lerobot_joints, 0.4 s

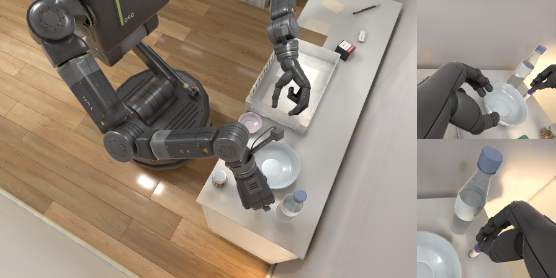R joints 60 14 -31 80 8 -85 59, 690 -164 88, 12 18 -98, 87 -50 1, 0, tips 15 41 124, 24 49 125, 6 48 123, -10 41 60, -21 40 54. L joints 77 49 -81 106 33 -24 112, 587 63 143, 12 -84 -52, -99 -14 0, 35, tips 15 -22 124, 24 -72 125, 6 -72 125, -10 -40 66, -21 -39 60. Torso joints 144. Camera 725 -383 880, -30 29 -91, 77 64 -5
{"right_j1.pos": 60.0, "right_j2.pos": 13.7, "right_j3.pos": -31.1, "right_j4.pos": 79.6, "right_j5.pos": 8.3, "right_j6.pos": -84.6, "right_j7.pos": 59.1, "right_grip.pos": 0, "right_thumb_x.pos": 15.3, "right_thumb_y.pos": 41.4, "right_thumb_z.pos": 123.7, "right_index_x.pos": 23.6, "right_index_y.pos": 49.3, "right_index_z.pos": 125.0, "right_middle_x.pos": 6.1, "right_middle_y.pos": 47.6, "right_middle_z.pos": 122.8, "right_ring_x.pos": -9.7, "right_ring_y.pos": 40.9, "right_ring_z.pos": 59.9, "right_little_x.pos": -21.5, "right_little_y.pos": 40.3, "right_little_z.pos": 54.3, "left_j1.pos": 76.8, "left_j2.pos": 49.5, "left_j3.pos": -81.2, "left_j4.pos": 106.4, "left_j5.pos": 32.6, "left_j6.pos": -24.4, "left_j7.pos": 111.9, "left_grip.pos": 37, "left_thumb_x.pos": 15.0, "left_thumb_y.pos": -21.5, "left_thumb_z.pos": 124.4, "left_index_x.pos": 23.6, "left_index_y.pos": -71.9, "left_index_z.pos": 125.1, "left_middle_x.pos": 5.8, "left_middle_y.pos": -71.5, "left_middle_z.pos": 125.3, "left_ring_x.pos": -9.7, "left_ring_y.pos": -40.3, "left_ring_z.pos": 66.1, "left_little_x.pos": -21.3, "left_little_y.pos": -39.5, "left_little_z.pos": 59.8, "t1.pos": 143.6}

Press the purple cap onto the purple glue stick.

{"right_j1.pos": 59.1, "right_j2.pos": 13.7, "right_j3.pos": -31.2, "right_j4.pos": 79.1, "right_j5.pos": 8.2, "right_j6.pos": -84.0, "right_j7.pos": 59.3, "right_grip.pos": 0, "right_thumb_x.pos": 16.2, "right_thumb_y.pos": 55.7, "right_thumb_z.pos": 118.9, "right_index_x.pos": 21.6, "right_index_y.pos": 42.4, "right_index_z.pos": 121.9, "right_middle_x.pos": 5.3, "right_middle_y.pos": 43.1, "right_middle_z.pos": 122.0, "right_ring_x.pos": -10.1, "right_ring_y.pos": 42.3, "right_ring_z.pos": 57.1, "right_little_x.pos": -21.6, "right_little_y.pos": 41.9, "right_little_z.pos": 51.3, "left_j1.pos": 77.2, "left_j2.pos": 49.5, "left_j3.pos": -81.2, "left_j4.pos": 106.5, "left_j5.pos": 33.0, "left_j6.pos": -24.7, "left_j7.pos": 111.8, "left_grip.pos": 37, "left_thumb_x.pos": 15.2, "left_thumb_y.pos": -21.3, "left_thumb_z.pos": 124.4, "left_index_x.pos": 23.6, "left_index_y.pos": -71.5, "left_index_z.pos": 125.2, "left_middle_x.pos": 5.8, "left_middle_y.pos": -71.7, "left_middle_z.pos": 125.3, "left_ring_x.pos": -9.7, "left_ring_y.pos": -40.3, "left_ring_z.pos": 65.9, "left_little_x.pos": -20.9, "left_little_y.pos": -39.7, "left_little_z.pos": 60.0, "t1.pos": 142.0}
